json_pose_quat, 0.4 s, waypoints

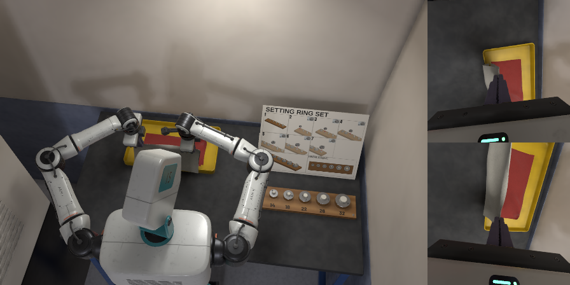R 537 -56 149, 20 -2 -98, 98 -8 20, 2. L 553 161 149, 20 -2 -98, 98 -8 20, 2. Base. Camera -446 -222 1739, 54 4 -84, 5 -100 -2
{"right": {"position": [0.537, -0.056, 0.149], "rotation": [0.075, 0.731, 0.675, 0.067], "gripper": 0.002}, "left": {"position": [0.553, 0.161, 0.149], "rotation": [0.075, 0.732, 0.674, 0.069], "gripper": 0.002}, "base": [0.000, 0.000, 0.000]}

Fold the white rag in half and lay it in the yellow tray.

{"right": {"position": [0.588, -0.060, 0.100], "rotation": [0.092, 0.729, 0.673, 0.087], "gripper": 0.000}, "left": {"position": [0.605, 0.157, 0.100], "rotation": [0.093, 0.730, 0.672, 0.087], "gripper": 0.000}}
